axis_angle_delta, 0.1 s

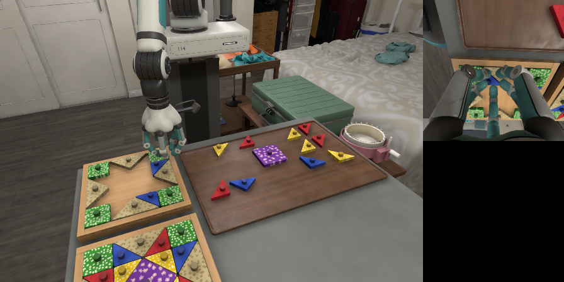R 507 -168 84, 0 0 -100, 69 -73 0, 25, tips 0 -21 146, 20 -6 146, 12 17 146, -12 17 146, -19 -6 146. Base. Camera 1124 -172 537, -80 18 -58, 25 97 -4

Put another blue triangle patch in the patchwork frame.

position: 1.3 5.9 0.1; rotation: 0.04 0.11 -0.99 0.5; gripper: 2.6; thumb: 0.0 0.0 0.0; index: 0.0 0.0 0.0; middle: 0.0 0.0 0.0; ring: 0.0 0.0 0.0; little: 0.0 0.0 0.0
